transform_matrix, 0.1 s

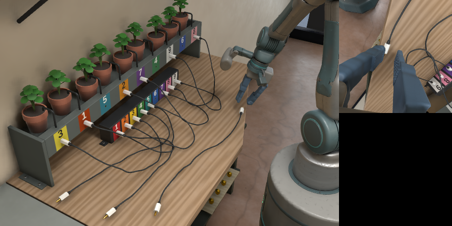R 362 -200 63, 28 10 -96, 90 32 30, 24. Base. Camera -8 1009 886, 39 -71 -58, -87 -49 1
matrix: -0.336 0.900 0.276 0.362 0.942 0.320 0.105 -0.200 0.006 0.295 -0.955 0.063; gripper: 0.024
base: 0.000 0.000 0.000

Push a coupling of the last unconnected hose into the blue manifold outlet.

matrix: -0.264 0.924 0.276 0.353 0.964 0.251 0.081 -0.198 0.005 0.287 -0.958 0.048
